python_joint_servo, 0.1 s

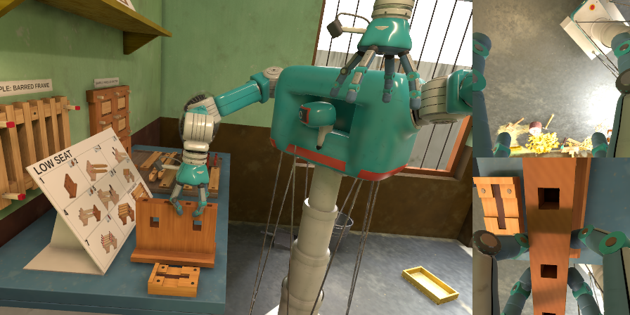R joints 63 22 -57 75 -119 89 53, 523 -80 150, 10 5 -99, -99 -8 -10, 39, tips 0 -26 121, 27 0 122, 0 27 122, -25 0 121. L joints 102 71 -61 114 -59 105 -18, 349 233 483, 0 0 -100, 0 -100 0, 126, tips 0 73 123, 73 0 123, 0 -73 123, -73 0 123. Torso joints 594. Base. Camera 866 456 505, -64 -70 -31, -76 65 10
right.servo_j([1.104, 0.390, -0.988, 1.315, -2.085, 1.557, 0.921])
right.gripper.move(0.039)
right.move_thumb(0.000, -0.026, 0.121)
right.move_index(0.027, 0.000, 0.122)
right.move_middle(0.000, 0.027, 0.122)
right.move_ring(-0.025, 0.000, 0.121)
left.servo_j([1.781, 1.243, -1.066, 1.993, -1.022, 1.830, -0.321])
left.gripper.move(0.126)
left.move_thumb(0.000, 0.073, 0.123)
left.move_index(0.073, 0.000, 0.123)
left.move_middle(0.000, -0.073, 0.123)
left.move_ring(-0.073, 0.000, 0.123)
torso.move(0.594)
base.move(0.000, 0.000, 0.000)

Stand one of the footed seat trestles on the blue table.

right.servo_j([1.091, 0.383, -1.003, 1.301, -2.102, 1.537, 0.922])
right.gripper.move(0.024)
right.move_thumb(0.000, -0.012, 0.115)
right.move_index(0.003, 0.001, 0.109)
right.move_middle(-0.002, 0.000, 0.107)
right.move_ring(-0.001, 0.001, 0.110)
left.servo_j([1.781, 1.244, -1.066, 1.994, -1.021, 1.829, -0.321])
